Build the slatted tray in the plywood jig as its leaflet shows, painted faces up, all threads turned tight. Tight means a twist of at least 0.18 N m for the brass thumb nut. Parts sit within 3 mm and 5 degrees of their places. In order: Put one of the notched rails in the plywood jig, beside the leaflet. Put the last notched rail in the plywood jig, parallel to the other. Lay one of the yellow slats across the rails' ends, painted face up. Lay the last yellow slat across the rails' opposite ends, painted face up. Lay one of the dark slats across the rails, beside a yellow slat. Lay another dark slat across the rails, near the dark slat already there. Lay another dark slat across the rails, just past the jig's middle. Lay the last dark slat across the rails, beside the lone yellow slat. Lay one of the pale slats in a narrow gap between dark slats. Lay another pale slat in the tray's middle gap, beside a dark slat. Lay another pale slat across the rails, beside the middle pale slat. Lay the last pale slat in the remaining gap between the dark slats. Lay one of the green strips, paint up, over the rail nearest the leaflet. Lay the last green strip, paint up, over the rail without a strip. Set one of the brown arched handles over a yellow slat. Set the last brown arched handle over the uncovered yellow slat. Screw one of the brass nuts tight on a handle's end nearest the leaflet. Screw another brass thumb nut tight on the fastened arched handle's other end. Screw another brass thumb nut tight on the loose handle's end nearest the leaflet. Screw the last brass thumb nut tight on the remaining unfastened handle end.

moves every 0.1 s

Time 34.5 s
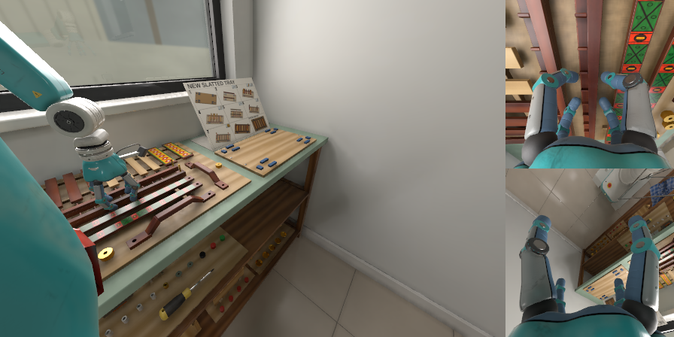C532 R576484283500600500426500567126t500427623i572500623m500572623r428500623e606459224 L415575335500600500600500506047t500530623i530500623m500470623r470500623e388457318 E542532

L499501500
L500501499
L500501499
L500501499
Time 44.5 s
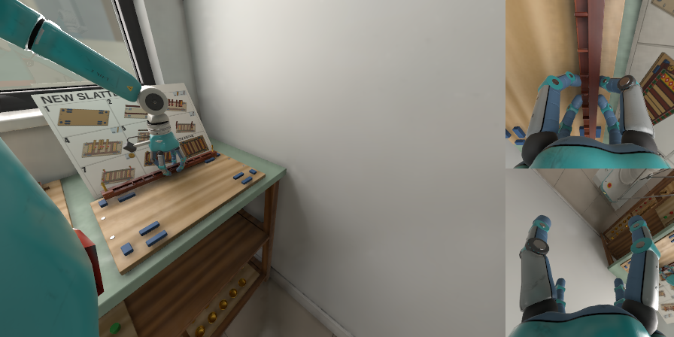C532 R576484283500600500426500567126t500427623i572500623m500572623r428500623e606459224 L436573368500600500400500495031t500522623i523500622m500477623r478500622e396473328 E542532

L500503501m498522489
L500502501m498522489
L501502501m498522489
L500501501m498522489
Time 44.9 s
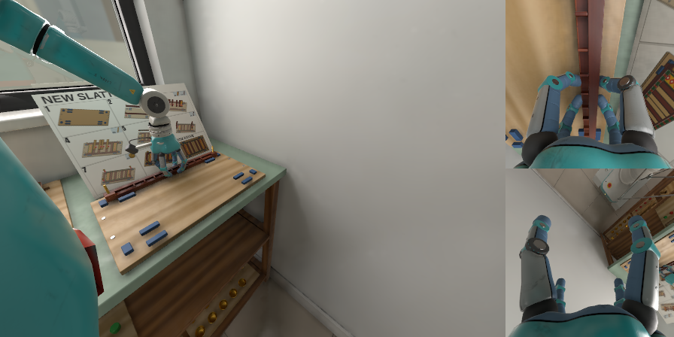C532 R576484283500600500426500567126t500427623i572500623m500572623r428500623e606459224 L436574368500600500400500495031t500522623i523500622m500477622r478500622e397475328 E542532

L499500501m498522489
L498499500m498522489
L498499499m498522489
L498500498m498522489
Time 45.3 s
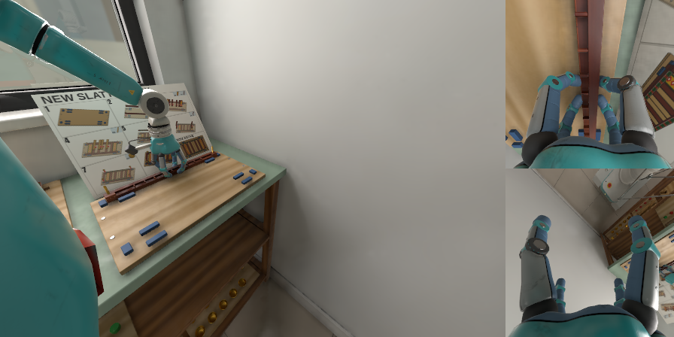C532 R576484283500600500426500567126t500427623i572500623m500572623r428500623e606459224 L436575368500600500400500495031t500522623i523500622m500477622r478500622e397475328 E542532

L498500497500500500500m498522489
L500499498m498522489
L501499498i478500489m498522489
L502499499m498522489
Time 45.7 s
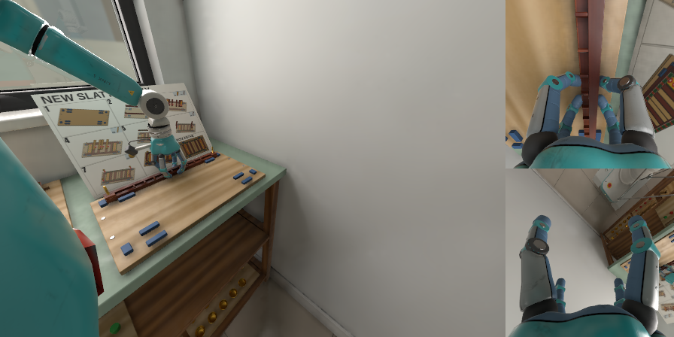C532 R576484283500600500426500567126t500427623i572500623m500572623r428500623e606459224 L436575368500600500400500495031t500522623i523500622m500477622r478500622e397475328 E542532

L502499500m498522489
L502499501m498522489
L501499501m498522489
L499499500m498522489
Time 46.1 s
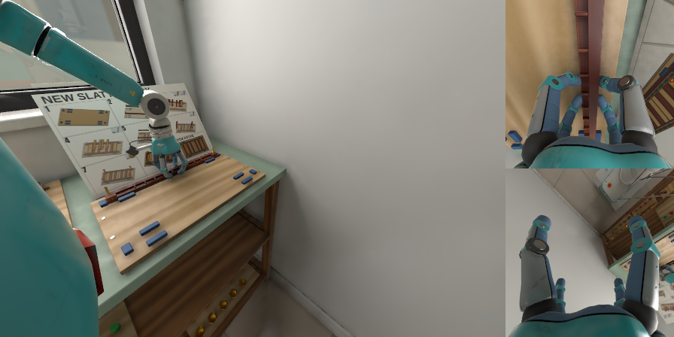C532 R576484283500600500426500567126t500427623i572500623m500572623r428500623e606459224 L437575368500600500400500495031t500522623i523500622m500477622r478500622e397476328 E542532

L498499499m498522489
L499499499500499500500m498522489
Lm498522489
L500499500500500500500m498522489
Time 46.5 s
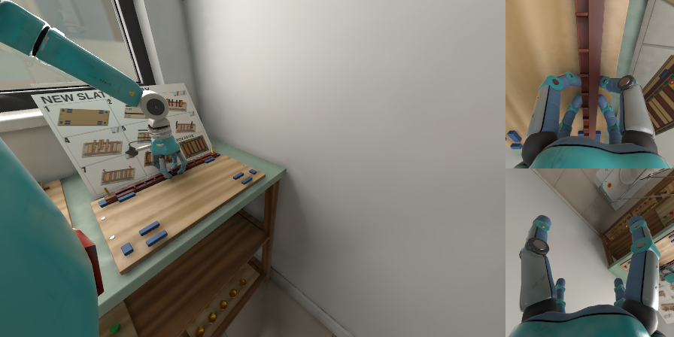C532 R576484283500600500426500567126t500427623i572500623m500572623r428500623e606459224 L436576368500600500400500494031t500522623i523500622m500477622r478500622e397476328 E542532

L500499500500501500500m498522489
L500499500m498522490
Lm498522490
L500500499m498522490
Lm498522489
Lm498522490
Lm498522490
L500499500m498522490
Lm498522490
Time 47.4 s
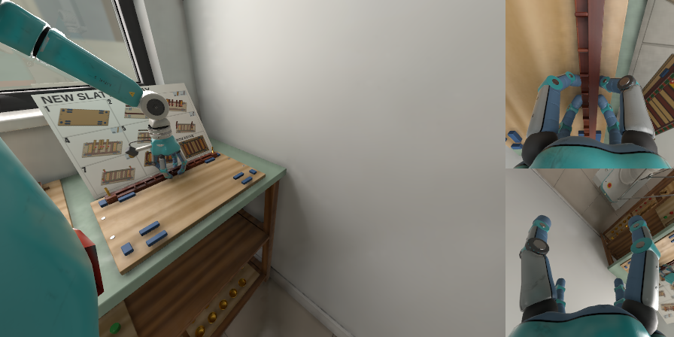C532 R576484283500600500426500567126t500427623i572500623m500572623r428500623e606459224 L436576368500600500400500495031t500522623i523500622m500477622r478500622e397476328 E542532

Lm498522490
Lm498522490
Lm497522490
Lm497522490
Lm497522490
Lm497522490
Li479500489m498521490r521500489
Lt500492497i489500496m499511496r511500496
Lt500501500i500500501m500500501r500500501
Lt500502500i501500500m500498500r498500500
Lt500502500i502500500m500498500r497500500
Lt500503499i503500499m500497499r497500499
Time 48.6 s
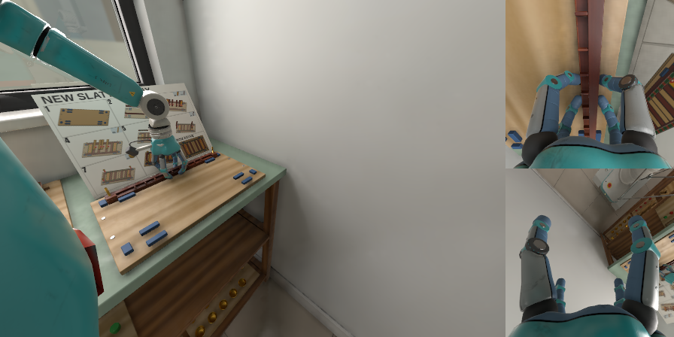C532 R576484283500600500426500567126t500427623i572500623m500572623r428500623e606459224 L436576368500600500400500495036t500525623i525500623m500475623r476500623e397476328 E542532

Lt500507500i507500500m500493500r493500500
L499499499t500508500i509500500m500491500r492500500
Lt500505500i505500500m500491500r491500500
Lt500502500i502500500m500495500r495500500
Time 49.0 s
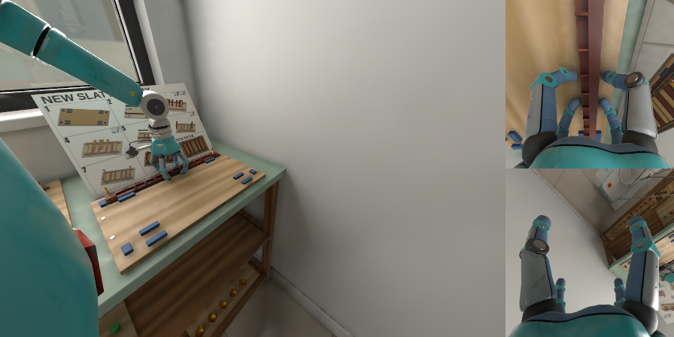C532 R576484283500600500426500567126t500427623i572500623m500572623r428500623e606459224 L436576368500600500400500495052t500532623i533500623m500467622r467500623e397476328 E542532

Lr499500500
L500497500m500500501r501500501
L500493499
L500487499m500502500
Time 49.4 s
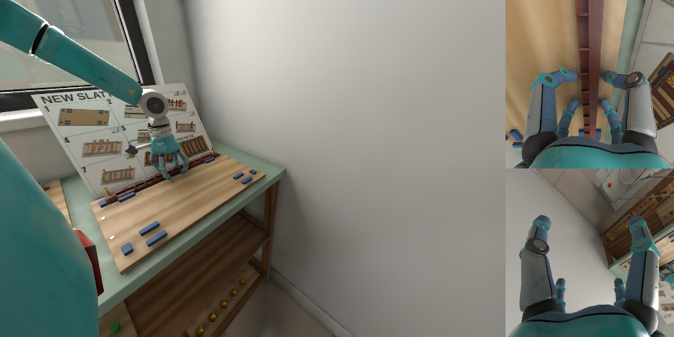C532 R576484283500600500426500567126t500427623i572500623m500572623r428500623e606459224 L436574368500600500400500495053t500532623i533500623m500466623r467500623e397475328 E542532

L499481500m500502500
L497477498500506500500
L495476494500517500500
L491478489500530500500
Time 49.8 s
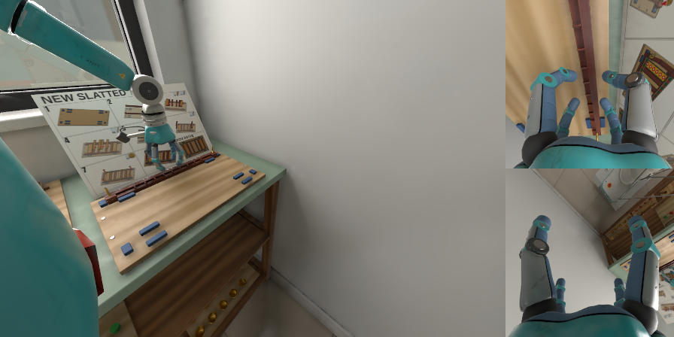C532 R576484283500600500426500567126t500427623i572500623m500572623r428500623e606458224 L435565366500600501401500512051t500532623i533500623m500468623r468500623e395468326 E542532

L487483485499541500500
L485488483499548499500
L485492483499550499500
L484494483500551499500
